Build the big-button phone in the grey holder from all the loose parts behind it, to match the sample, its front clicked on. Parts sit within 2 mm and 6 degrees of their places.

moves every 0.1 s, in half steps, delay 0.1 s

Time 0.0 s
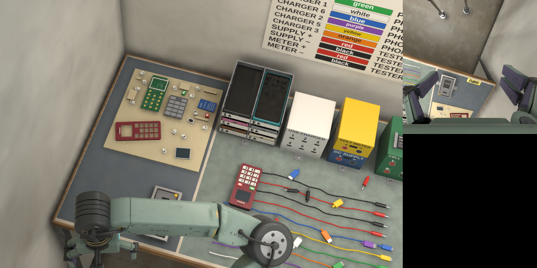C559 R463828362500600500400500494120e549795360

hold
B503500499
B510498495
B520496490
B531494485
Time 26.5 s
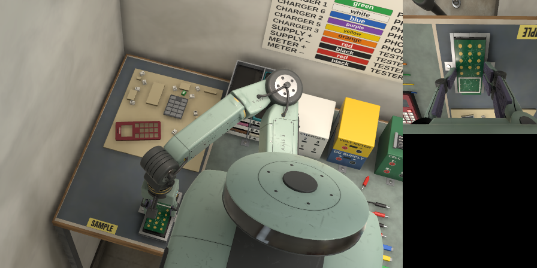C559 R493871410501600500404501527055e566807463

hold
hold
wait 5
R500502500500500500510
R500502500500500500504
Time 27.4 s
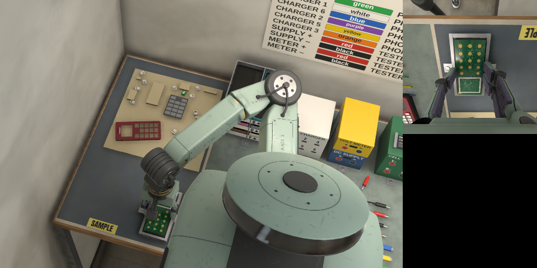C559 R493872410500600500404500527055e566808464

hold
hold
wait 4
R499488502
R501474507500500500489
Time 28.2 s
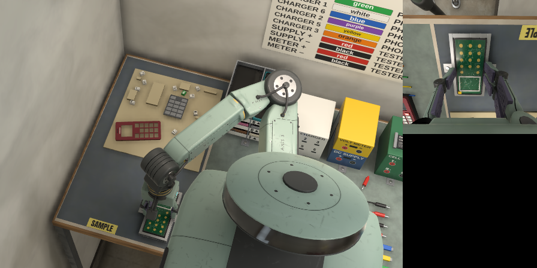C559 R493873410500600500404500527059e566808464

R510462532500498500500
R522462561500494500500
R530472586500488500500
R533484601500484500500
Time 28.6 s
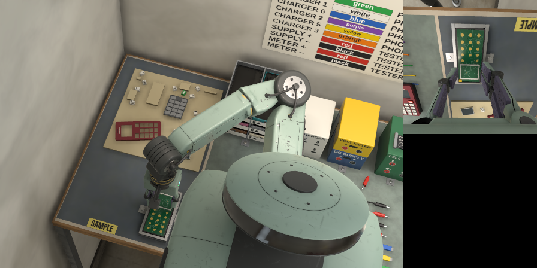C559 R495866417500600500403500525048e573808463

R536494609500482500500
R537500607501484498500
R536506609503484499500e557540487
R534514603503486499500e550520483
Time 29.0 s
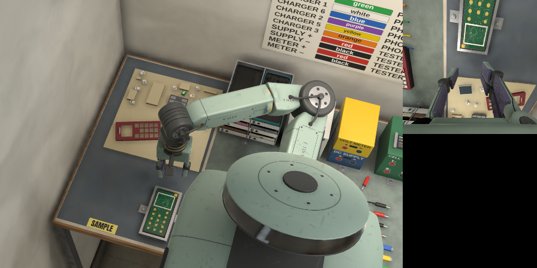C559 R502864439500600499401500514048e589815460

R528522580503490499500e537492481
R518524552e523490487
R507518526e512500495
R501512512e503502499
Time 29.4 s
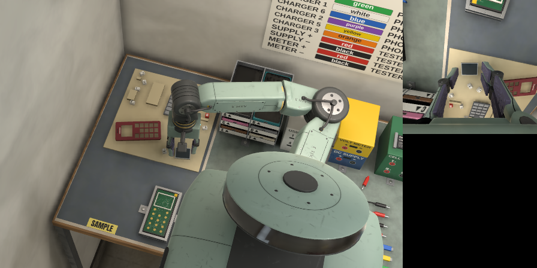C559 R508868456500600500400500507048e598818457

R499504502500500500500
hold
hold
hold
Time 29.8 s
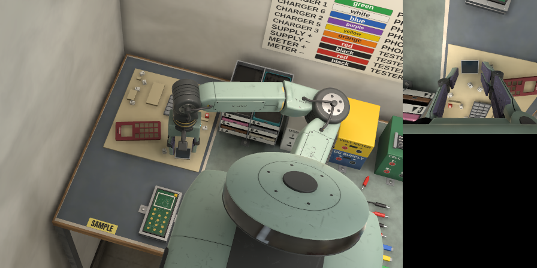C559 R508869457500600500400500506048e598818457

hold
R500516500
R500528500
R500532500
R498524499
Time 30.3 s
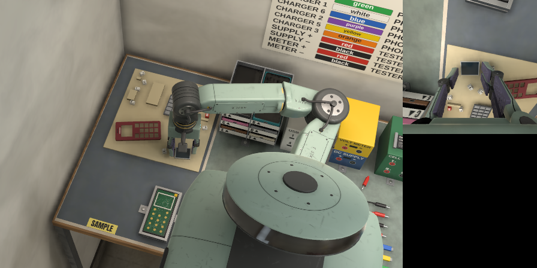C559 R508872457500600500400500507048e598819457

R501514498
hold
R500500500
R500500500500500500492
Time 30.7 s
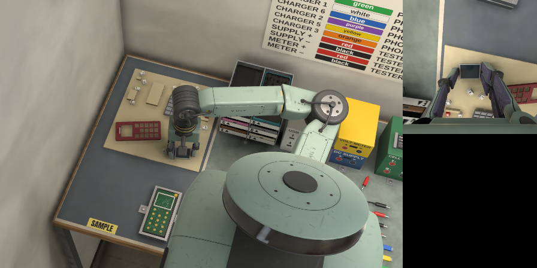C559 R508875457500600500400500507048e598821457

hold
R500500500
hold
hold
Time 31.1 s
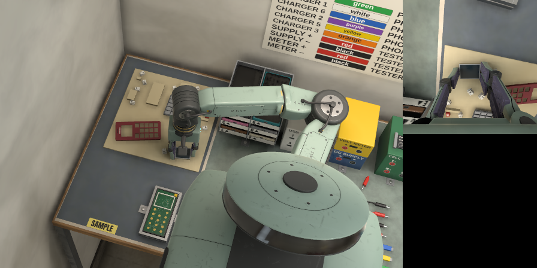C559 R508875457500600500400500506044e598821457

hold
R500490500500500500495
R499476497
R492458480500504500500
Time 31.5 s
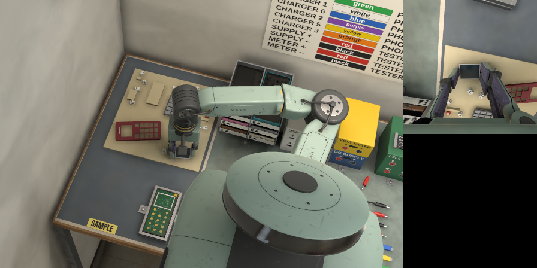C559 R508874457500600500400500507043e598820457

R485448456500508500500
R476456429500512500500
R470472410500516500500
R467488399500518500500
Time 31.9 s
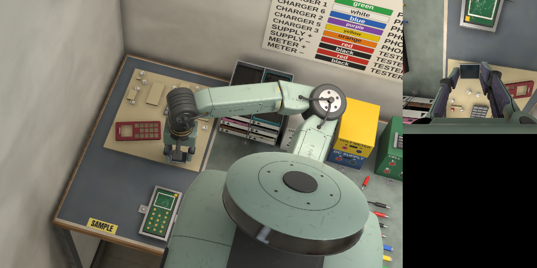C559 R504865446500600501401500513043e594814458

R465500398498520499500
R466512401497518501500
R470520410497514501500
R479530437
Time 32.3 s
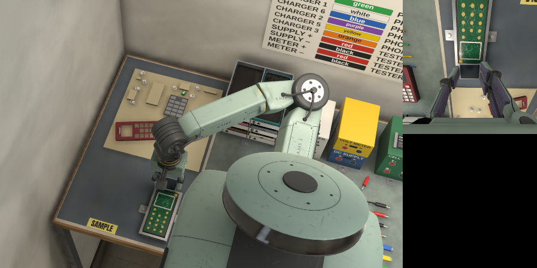C559 R498865425500600501403500526043e582806460

R489534465
R497526489
R499516497
hold
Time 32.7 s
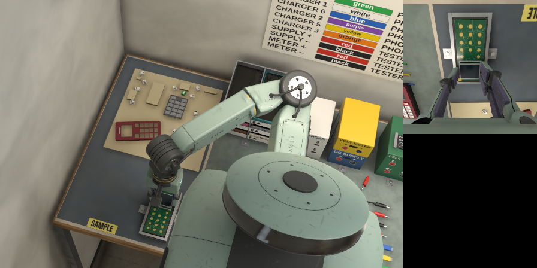C559 R496871418500600500404500528043e575806462

hold
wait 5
R499500497502500501500
R499500497503500499500
hold
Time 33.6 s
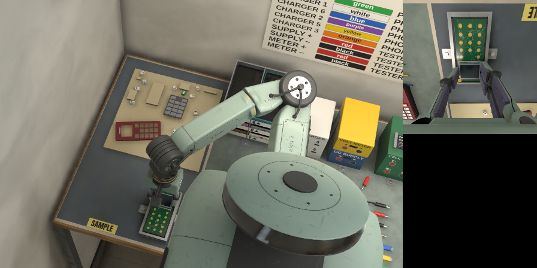C559 R496871418500600500404500528043e575806462

hold
hold
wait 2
R500502500
R500504500
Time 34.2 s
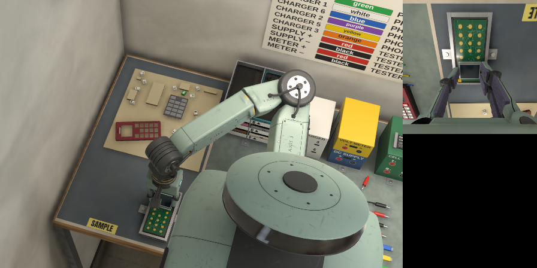C559 R495871418500600501404500528043e574805462

hold
R500500500500500500510
R500500500500500500504
hold
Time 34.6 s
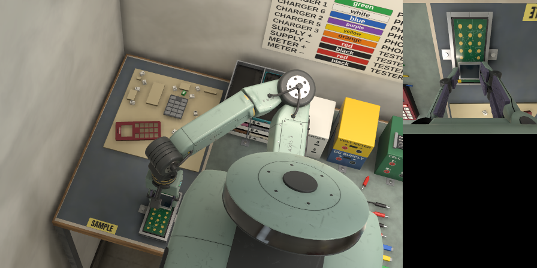C559 R495872418500600501404500528045e574805462

hold
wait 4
R500488500
R502476505500502500513
R504468531500512500500
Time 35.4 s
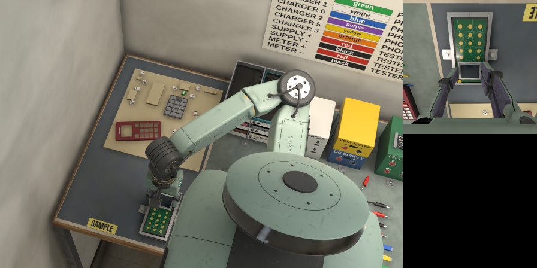C559 R495871418500600501404500528047e574805462

R504464556500526500500
R506472566500552500500
R507486565502574501500e535486485
R506494562502584501500e527512496
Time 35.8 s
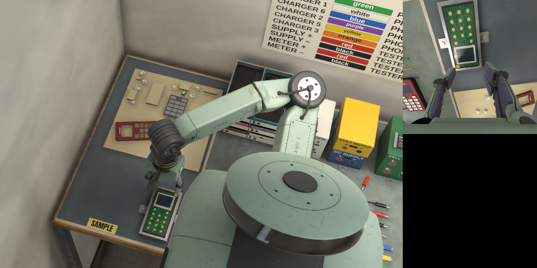C559 R496864427500600501412500547060e580802459

R507496560500584500500e522510496
R507500560500584500500
R507500560502586501500e523484487
R505500559502586501500e516512499
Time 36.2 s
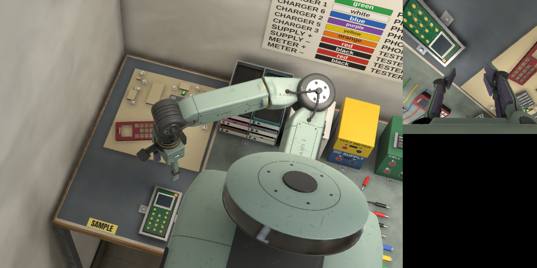C559 R497864440501600500455500589060e586803458

R507500560502586501500e513512500
R506502562500586500500
R506498562502586501500e509486491
R505498559502584501500e506512501
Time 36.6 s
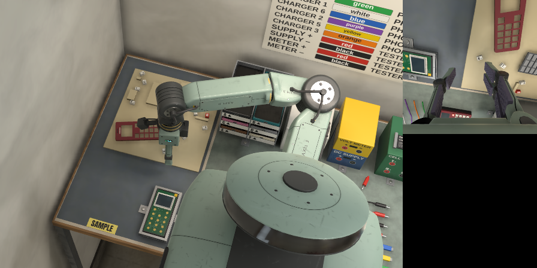C559 R499864453501600500516500599060e589803457

R507500560502586501500e505514503
R505502559499584502500
R507500560500584500500
R507500560500586500500
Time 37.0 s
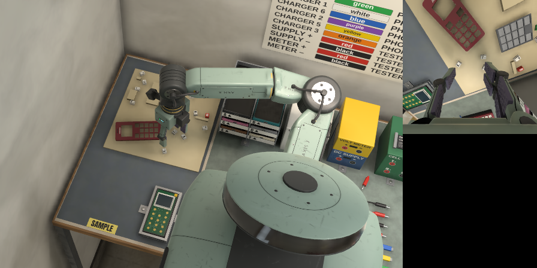C559 R500863466500600500570500571060e590804457

R505500559502584501500e497510505
R507500560502586501500e495518509
R506504562500584500500e493508505
R508508572501574498500
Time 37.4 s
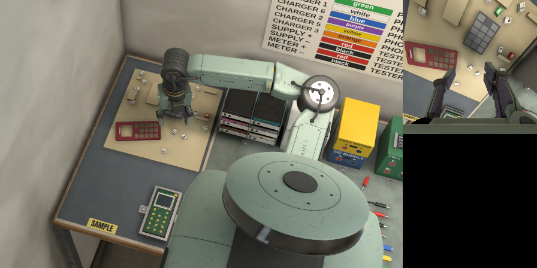C559 R501864478500600500599500517060e589804457

R507512578503558499500
R507520565502534501500
R506524548
R503520524
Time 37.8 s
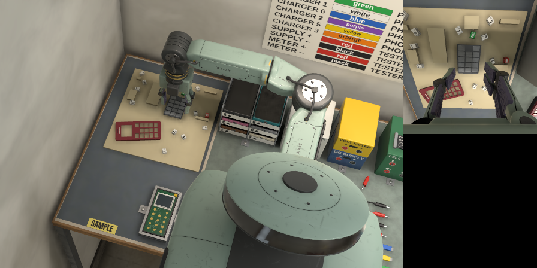C559 R502866493500600500597500474060e585805458

R500512509
hold
hold
hold
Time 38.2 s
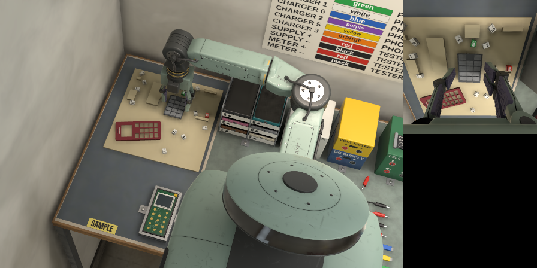C559 R502869496500600500596500473060e585807459

hold
hold
R500512500500502500500
R500522500500504500500
R498526499
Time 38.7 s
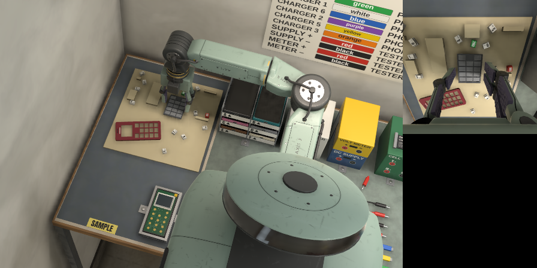C559 R502871496500600500596500473060e585807459

R498520499
R501512498
hold
hold
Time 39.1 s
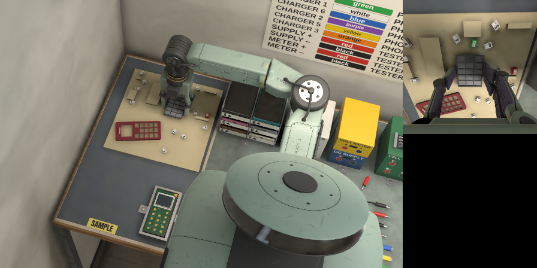C559 R502874496500600500596500472060e585809460

R499498502500500500492
hold
R500500500
hold
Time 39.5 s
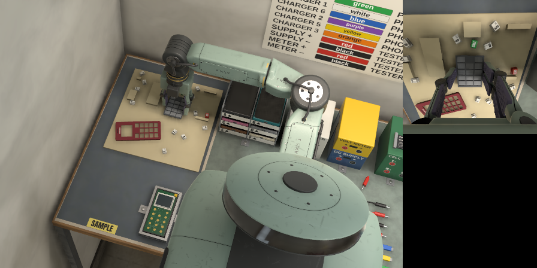C559 R502874496500600500596500472056e585809460

hold
R500500500500500500495
hold
hold
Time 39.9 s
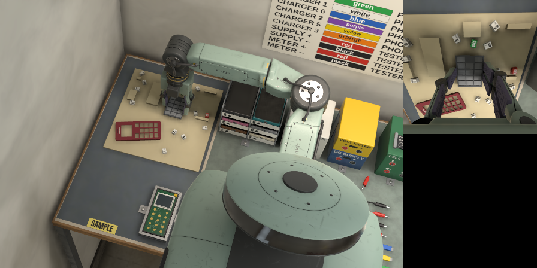C559 R502874496500600500596500472055e585808460

R500488500
R498474495500498500500
R497460471500490500500
R493454444500478500500
R491462427500450500500
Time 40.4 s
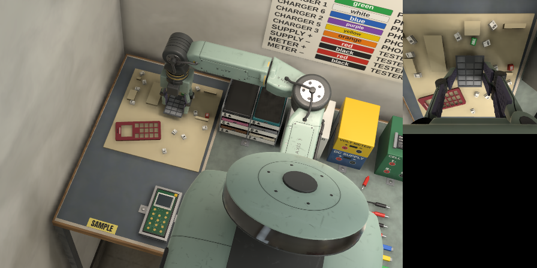C559 R502869494500600500597500475055e586806459

R490478420498424499500
R489490422498412499500
R489496426498412499500
R489500426498410499500e503522506
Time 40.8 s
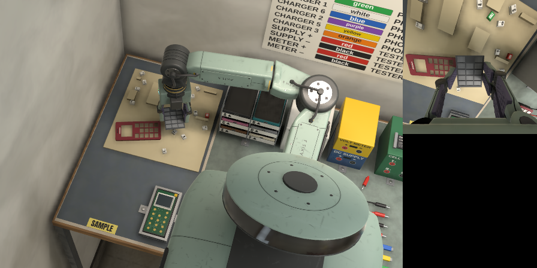C559 R500864478500600501598500522055e588804457

R490500425498410499500e500526509
R489500426498412499500
R490500425498410499500
R490502425500412500500
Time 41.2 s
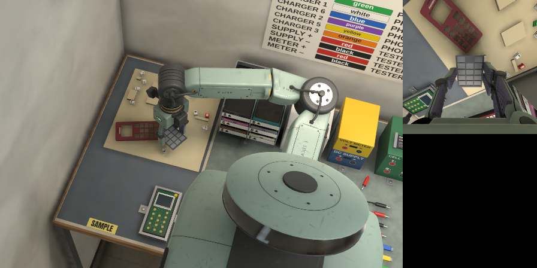C559 R498863462500600501564500576055e588808459

R491502427500412500500
R491500427498412499500
R489500426498410499500
R489500426498412499500
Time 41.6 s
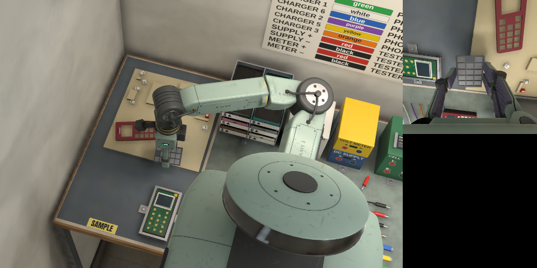C559 R496863447500600501505499600055e585812461

R491500427498412499500e464528517
R491500426498410499500
R489500426498412499500
R489502426498414499500
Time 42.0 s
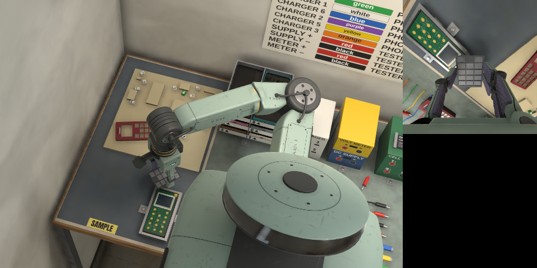C559 R495863429500600501437500578055e575817464

R489504422500414500500e452484506
R489512413500432500500e444470503
R487522408498456499500
R490532429497478501500
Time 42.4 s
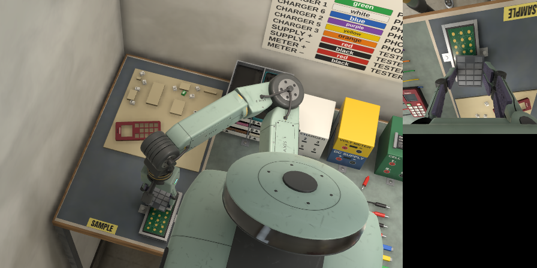C559 R493865414500600501407500537055e566814465

R494538459
R498528486
R500516496
R500506500
